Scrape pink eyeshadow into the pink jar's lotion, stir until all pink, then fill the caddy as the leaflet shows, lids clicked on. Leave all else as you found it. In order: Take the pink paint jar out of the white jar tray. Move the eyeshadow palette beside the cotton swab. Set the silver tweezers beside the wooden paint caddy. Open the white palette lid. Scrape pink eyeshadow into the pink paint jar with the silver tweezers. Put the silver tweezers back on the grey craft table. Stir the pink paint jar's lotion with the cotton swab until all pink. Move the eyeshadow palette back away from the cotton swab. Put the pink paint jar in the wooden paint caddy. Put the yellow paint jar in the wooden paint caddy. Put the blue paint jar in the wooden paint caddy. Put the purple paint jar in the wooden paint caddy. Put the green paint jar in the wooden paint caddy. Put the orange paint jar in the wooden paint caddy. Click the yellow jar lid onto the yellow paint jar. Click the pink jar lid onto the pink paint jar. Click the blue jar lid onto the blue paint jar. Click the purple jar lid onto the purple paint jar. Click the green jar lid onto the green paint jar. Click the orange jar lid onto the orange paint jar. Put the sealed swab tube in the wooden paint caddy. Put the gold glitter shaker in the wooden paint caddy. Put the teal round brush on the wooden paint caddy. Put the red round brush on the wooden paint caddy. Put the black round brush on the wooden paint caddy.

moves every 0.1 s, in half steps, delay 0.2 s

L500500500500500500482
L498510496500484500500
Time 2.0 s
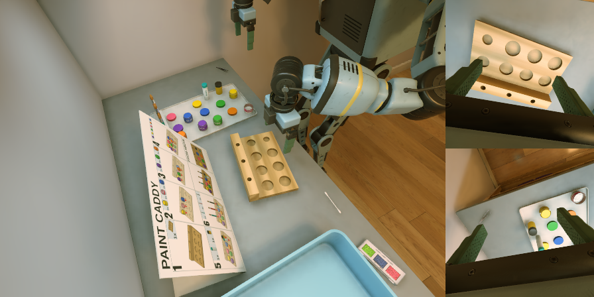C554 R510617470501600500533500406110e522507523 L528635363500600500533500406110e604589349

L495524489500458500467
L494536483500440500500
L494538483500436500478
L494536483500436500500
L494536483498438501478
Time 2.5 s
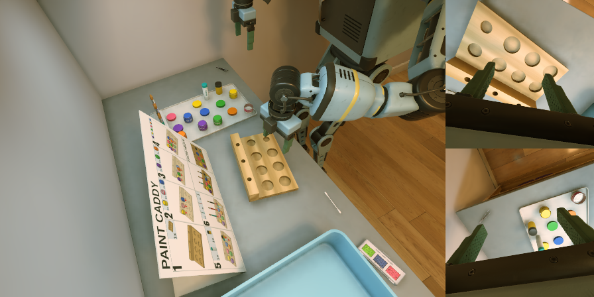C554 R510617470501600500533500406110e522507523 L527641361500600500562500422067e604591351

L494536483498438501500
L492536484500438500500
L492536484500438500500
L495538485500438500500
L494536483498436501500
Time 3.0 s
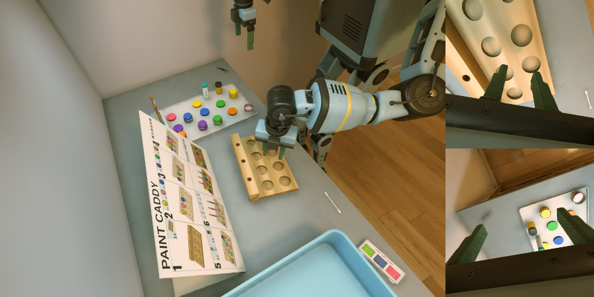C554 R510617470501600500533500406110e522507523 L525651356500600500596500471038e603597355

L494536483498436501500e491512513
L496526488500454500500
L497510495500480500500
hold
L500500500
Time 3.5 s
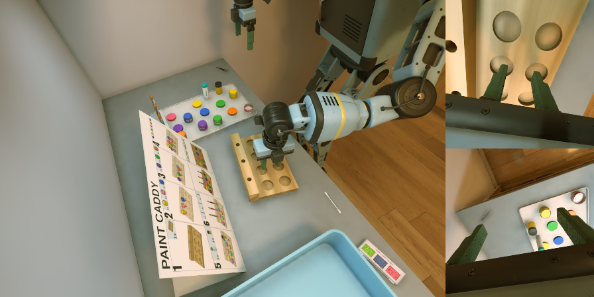C554 R510617470501600500533500406110e522507523 L523659352500600500598500522038e601601359

hold
L500504500
L500510500498502501500
L500516500
L500522500
L500518500
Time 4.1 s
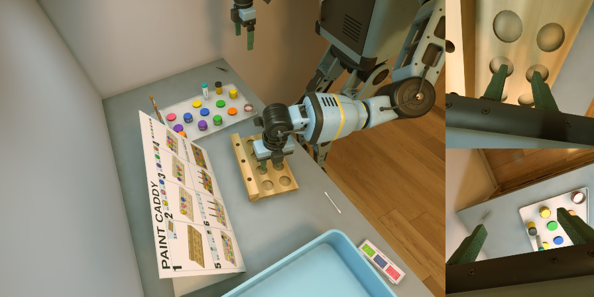C554 R510617470501600501533500406110e522507523 L523661352500600499598500521038e600601359

L500508500
L500502500
hold
L500500500500500500462
hold
L500500500
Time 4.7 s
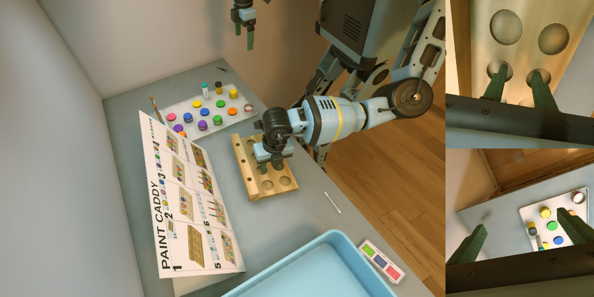C554 R510617470501600500533500406110e522507523 L523664352500600499598500521038e600602360

hold
hold
hold
L480500505500498500500
L462500513500494500500
L450500516501492502500
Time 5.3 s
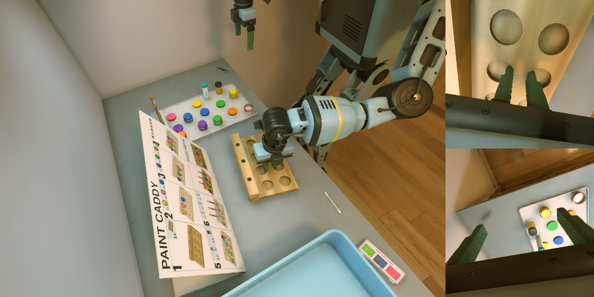C554 R510617470501600500533500406110e522507523 L523664352500600499598500521020e600602360

L454500514501494502500
L471500510
hold
hold
L498500501500500500518
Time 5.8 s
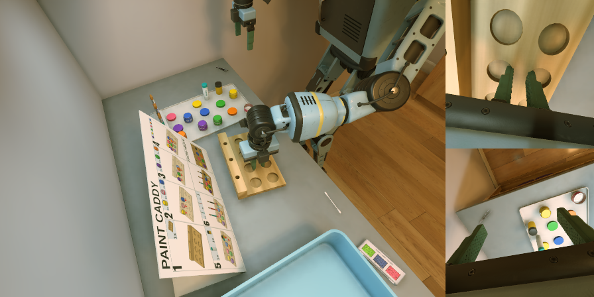C554 R510617470501600501533500406110e522507523 L513664355500600500597500526020e590601366

hold
hold
L501500497
hold
hold
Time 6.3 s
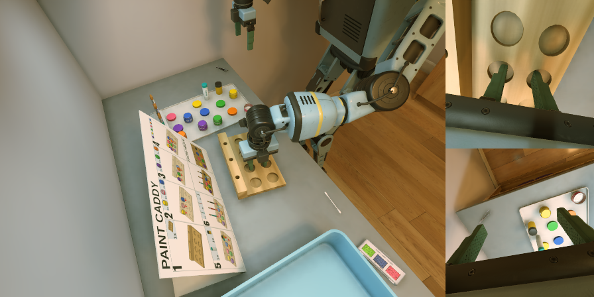C554 R510617470501600500533500406110e522507523 L513664356500600499597500526038e589600366

hold
L500476500
L499456507501502502500
L497464544508508503500
L497486584515516504500
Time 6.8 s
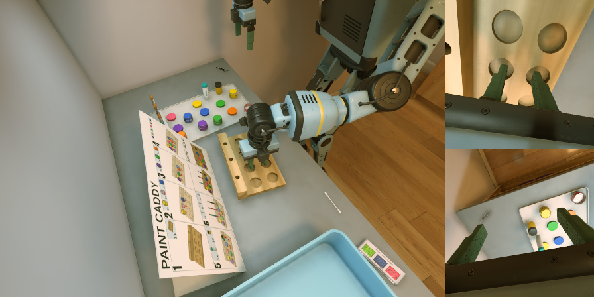C554 R510617470501600500533500406110e522507523 L513660355500600499597500526038e590600365

L497494605517520503500e504518512
L497494606519520502500
L497494606519520502500
L497492605519518502509
L498492604521518501500
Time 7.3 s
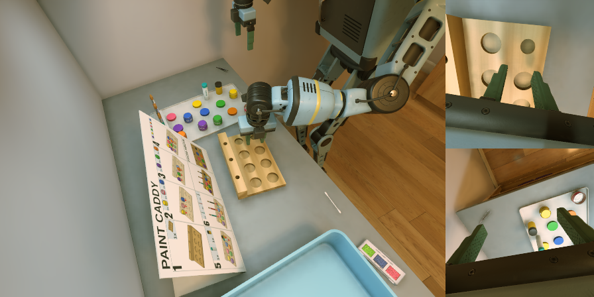C554 R510617470501600501533500406110e522507523 L513656379498599514599500510038e591603367

L498494604520520499500
L499494606520520499500
L499492606520520499500
L498492604519520497500e477506538
L499492597516518496500e474502538
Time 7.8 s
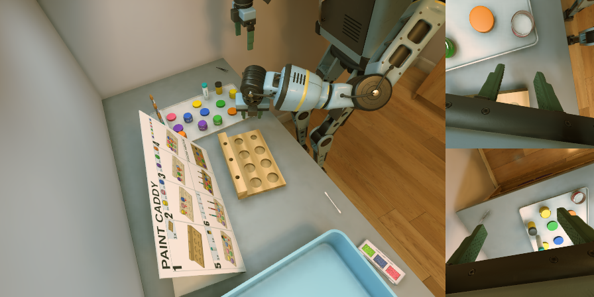C554 R510617470501600501533500406110e522507523 L512654408502595531600501492047e588608376

L500494558511510499500
L501500520
hold
hold
hold
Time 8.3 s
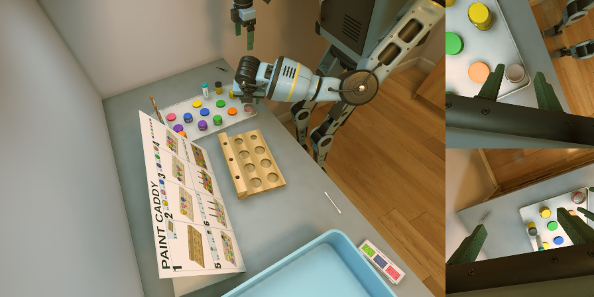C554 R510617470501600501533500406110e522507523 L512653425507591540598501482047e583610383

hold
L497528499499500498500
L493552499
L496550500
L498534501
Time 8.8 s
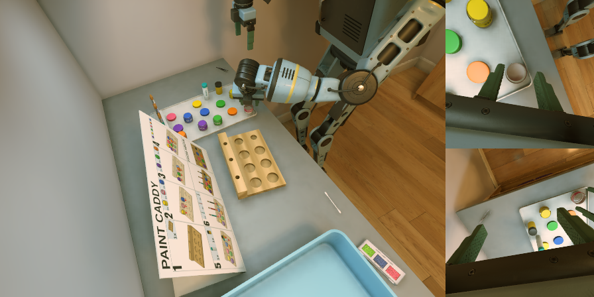C554 R510617470501600500533500406110e522507523 L512657424508591540598500482047e583610384

L500518500
hold
L500502500500500500500
L500502500500500500483
hold
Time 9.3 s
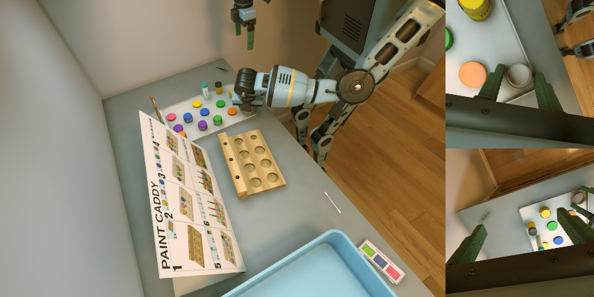C554 R510617470501600500533500406110e522507523 L511663424508591540598500482047e583611387

hold
hold
hold
L498504501500500500493
L498504501500500500504
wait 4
L498478501
L502454495501498502500
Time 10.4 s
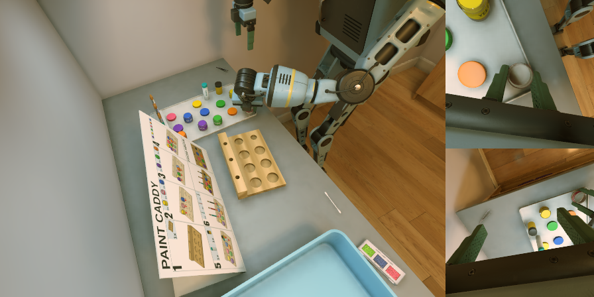C554 R510617470501600501533500406110e522507523 L511663424508591540598499481035e583611387

L515444463501488502500
L536454428500478500500
L546476410499474498500
L546498405501474497500
L546510405502474499500e573500445
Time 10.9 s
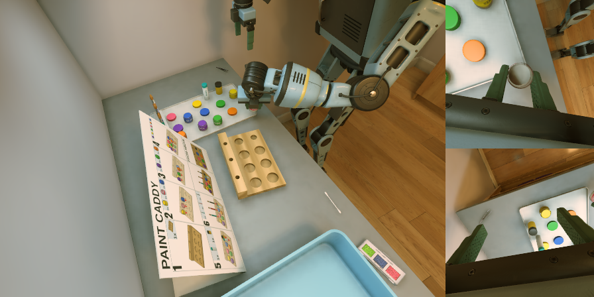C554 R510617470501600500533500406110e522507523 L516652414502591540600500493035e589611379

L548512404500472500500
L548512404498472501500
L548514404500474500500
L548514404500474500500
L548516404499474498500
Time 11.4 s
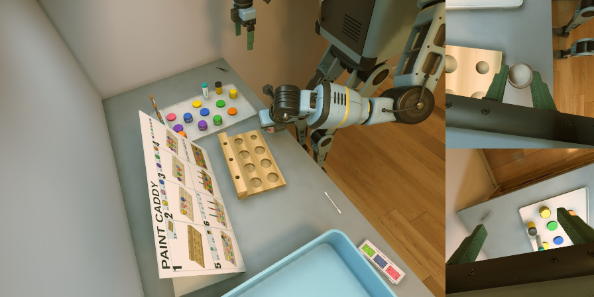C554 R510617470501600500533500406110e522507523 L529654388492591540598500519035e609611365

L546522410499484498500
L542526419
L525528452
L508526485
L500522500
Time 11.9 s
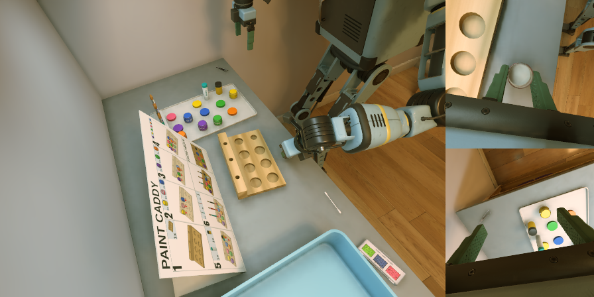C554 R510617470501600500533500406110e522507523 L542660363487591538594499533035e624608357

L498514501
L500508500
hold
hold
L501500502500500500512
hold
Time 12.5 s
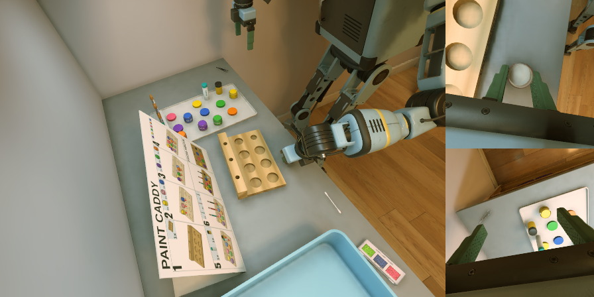C554 R510617470501600500533500406110e522507523 L542664363487591539594500533035e624608358

L500500500
hold
hold
hold
hold
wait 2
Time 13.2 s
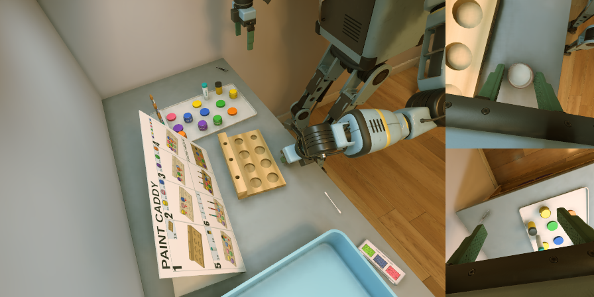C554 R510617470501600500533500406110e522507523 L542664363487591539594500533047e625608358

R492510484505500511500e506502468 L500470500
R486522467510500524500e512508436 L500440500497498499500
R484524459512500528500e515516423 L500426496489492496500
R482524460512500528500e515520428 L502420495483486493500
R481524462513500527500e515528428 L502420495479484490500
R481522462513500527500e515532432 L499416494478484491500
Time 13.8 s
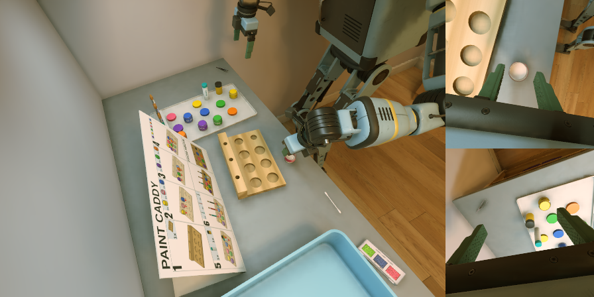C554 R507621463484598508533512406110e524509512 L542651363487594533593500537047e626605355

R482522460512500528500e512538440 L502418495478484491500
R486522462511500526500e512540445 L502424495481484489500e476462479
R490510476506500517500 L500452496487490493500e483468484
hold
R498500501
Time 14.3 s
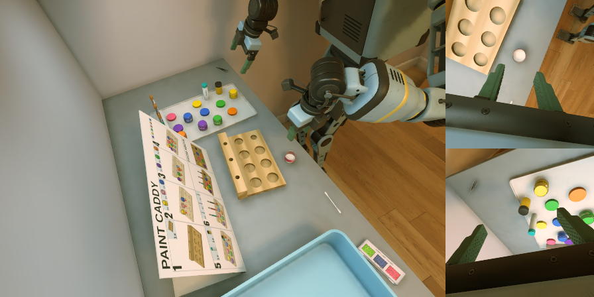C554 R503628453462590519527530409110e528518495 L542630361492599512586501551047e622597349

L501502502
hold
hold
B500501500
B500503501
B500507501
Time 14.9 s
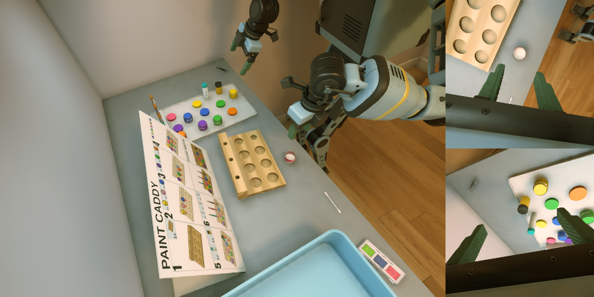C554 R502628453460590519527531409110e529519493 L542629361492599512586501551047e621596349

B499511502
B499514502
B499517503
B499521503
B499524504
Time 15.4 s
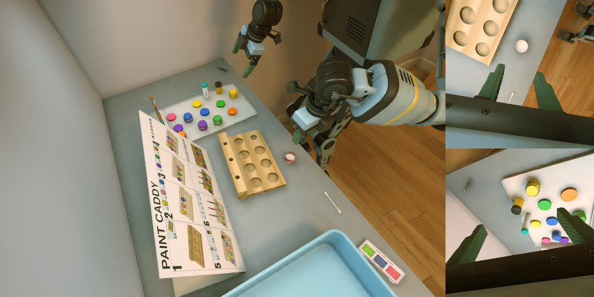C554 R505628447460590518528531409110e530519488 L545629356492599511586501551047e623596345

B499526504
B499529505
B499531505
B498533506
B498535506
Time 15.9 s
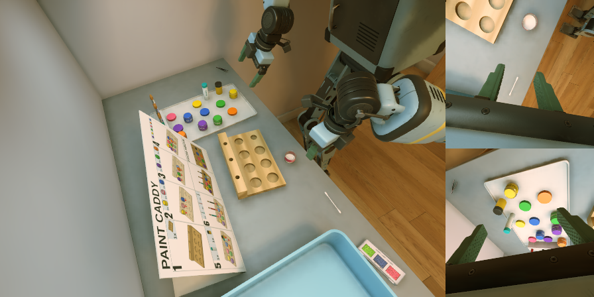C554 R511628432460590518529531409110e535519474 L553629341492599511585501553047e630596332

B498536506
B498537506
B498538506
B499538506
B498538506
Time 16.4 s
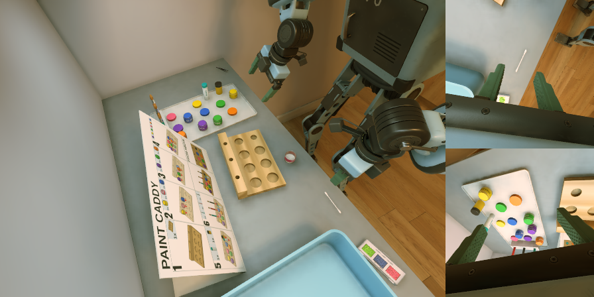C554 R519628412460590517531531410110e543519455 L563629322492599511584501555047e641596315

B498538507
B498538506
B498536506
B498535506
B499533506
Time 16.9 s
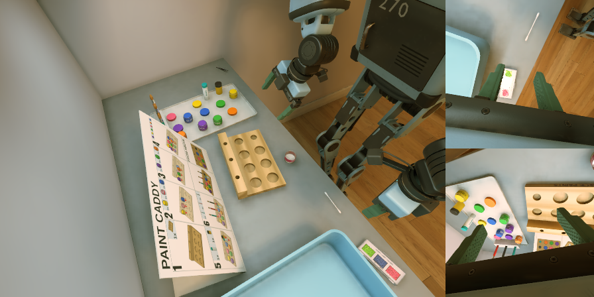C554 R529628390459590516533531411110e551519433 L575629301492599511582501557047e653596296

B499531505
B499528504
B499526504
B499523504
B499521504
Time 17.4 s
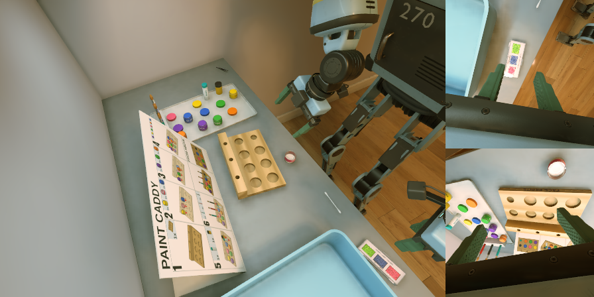C554 R537628372459590515535531412110e559519416 L585629284491599511581501558047e664596280

B499518503
B499514502
B499510502
B500507501
hold
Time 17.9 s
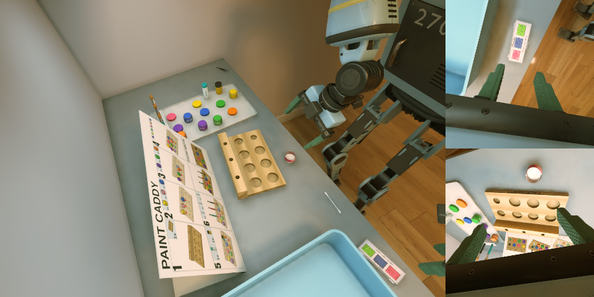C554 R542628362459590515536531412110e564519405 L591629274491599511581501559047e670596271

hold
R498500501
hold
hold
hold
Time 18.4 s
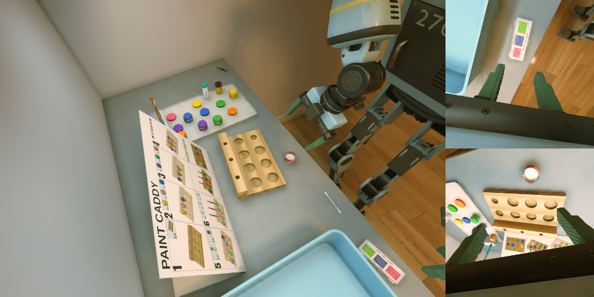C554 R543628361459590515536531412110e565519403 L592629274491599511581501559047e671596269

hold
hold
R500504500 L500504500
R503522501501500497500e471530510 L503520501501500497500e497522504
R504542503e445562519 L504542503e495548503
R502558504503500496500e436580519 L502556504503500496500e496566500
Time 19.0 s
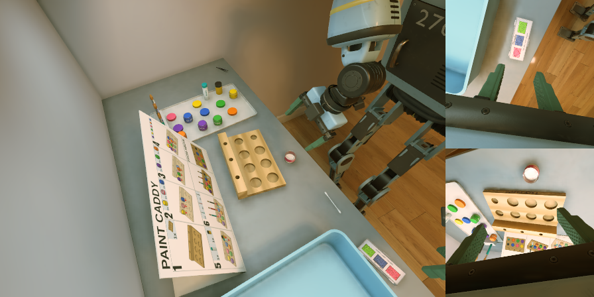C554 R543628361459590515536531412110e565520403 L592629273491599511581501559047e671596269

R500552500e444580517 L500550500e495566498
R499544498e453574517 L499544498e496560500
R500536500499500503500e462562514 L499536498498500501500e496554497
R497532499e469558513 L497532499e494552496
R498534501e468564516 L497534499499500503500e495554498
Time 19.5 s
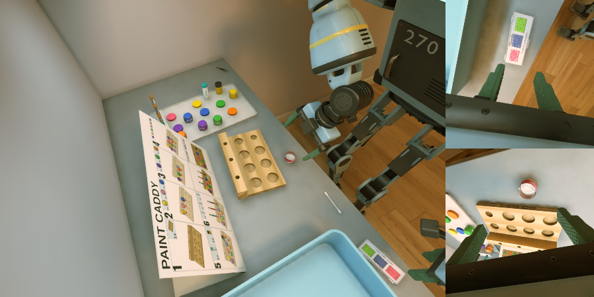C554 R544642361461591516537531412110e550540408 L593643274494599512580498559047e670612270

R496528500499500503500e469566518 L497528499e495552498
R497516499e472560521 L497516499e490546498
R497502499499500503500e481538516 L497502499498500501500e491526500
Re491518509 L497496499
hold
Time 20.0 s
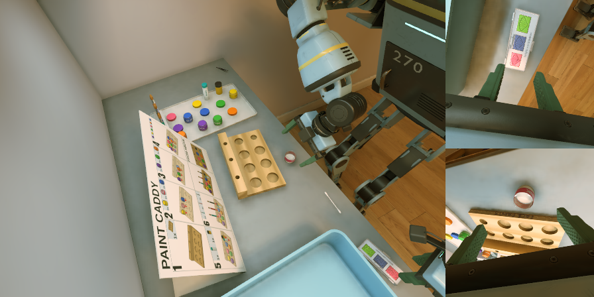C554 R543650361459590515537531412110e541557413 L592651274492599511580500559047e668626269

hold
hold
L496522511502500499513e506500499
L491538518e507498496
L493530513e505498497
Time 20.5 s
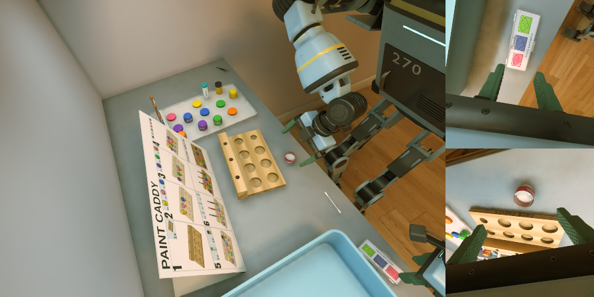C554 R543649361459590514536531412110e540559414 L592650273491599510580501559047e668626269

L497510504501500502500
hold
hold
hold
hold
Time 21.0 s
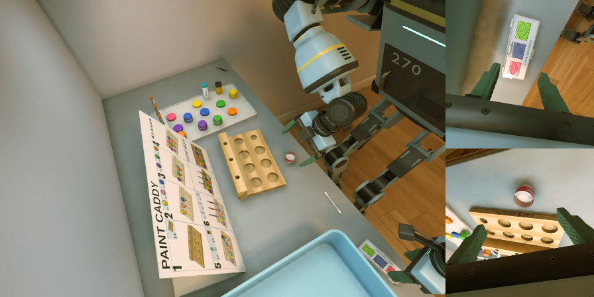C554 R543649361459590514536531412110e540559414 L591656276491599511580500559060e669626269

L492506502
L485514501499500498500e487494496
L487524500e494488492
L496532500e504494496
L502534499
L502528499
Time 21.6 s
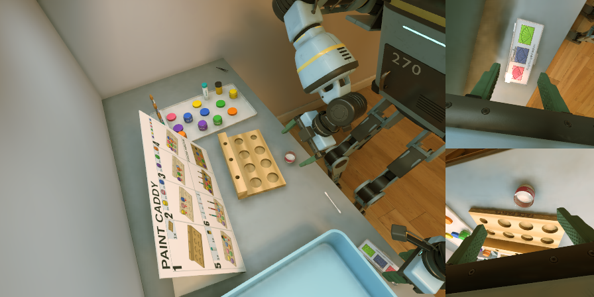C554 R543649361459590515536531412110e540559414 L588659276492599511580500559060e667625268

L500520500
L500516500
hold
hold
L501500502500500500476
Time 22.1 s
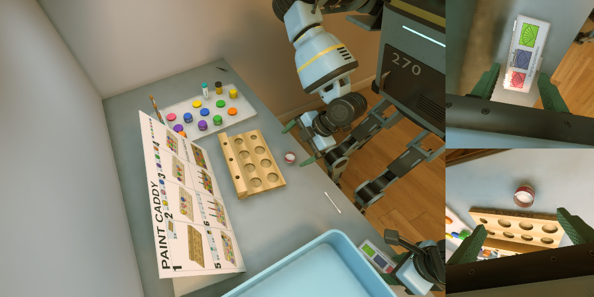C554 R543649361459590514536531412110e540559414 L588666276492599511580500559060e669626269

hold
hold
hold
hold
L499502498500500500493
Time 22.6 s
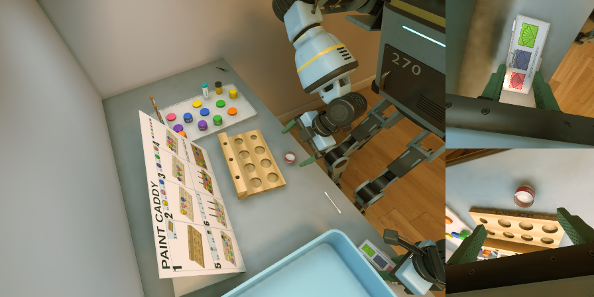C554 R543649361459590515536531412110e540559414 L588666276492599511580500559041e669626269

L499502498500500500504
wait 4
R484482530493500499500 L500482500
R469470563486500498500 L499464503500504500500
R462486580481500498500 L492462515500528500500e483476484
R463514581481498498500 L487472527502554499500e472470480
R462528580482498500500 L485480532502566499500e466476486
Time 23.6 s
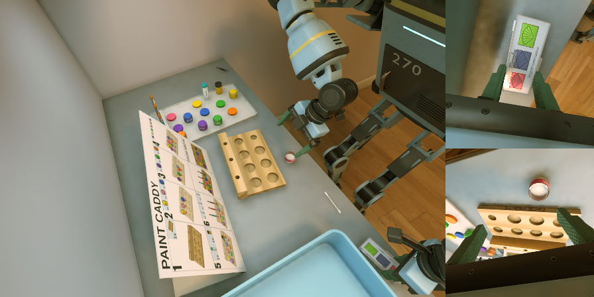C554 R538645370459591508537524410110e537556423 L588661276492599511583500556041e668625268

R461532578482500500500e483528618 L485484532502568499500e466474486
R462532580481500498500e489558640 L484486535502568499500e462476488
R461532582481498498500e503570648 L484488535501566502500e462476490
R461532582482498500500e521568648 L482494536501566502500e462484495
R464528576483500502500e532550627 L481496534502566499500e459482498
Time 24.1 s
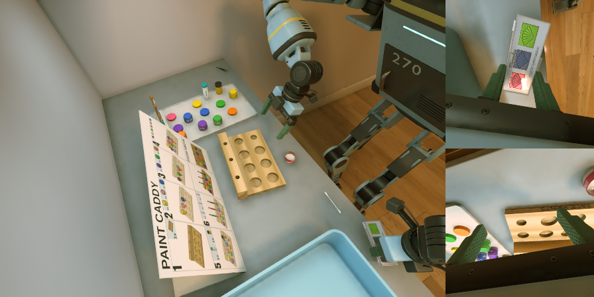C554 R528653391461592491538507408110e531562457 L584656285501599514600499497041e659618264

R479518547489500501500e525524572 L484500535502566499500e457482499
R492504515e509506522 L483502533501566502500e460490505
L483506533500566500500e458490505
L480502532500566500500e455482505
L481502534502566499500e457488508
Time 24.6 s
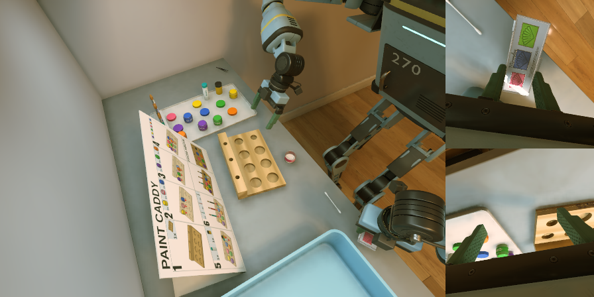C554 R522658404461590481539498408110e536573483 L579656295509599511578500438041e648613264

L481504534502568499500e459494512
L481504534501568502500e458482510
L481502534501566502500e460480509
L481502534500566500500
L481504534500566500500
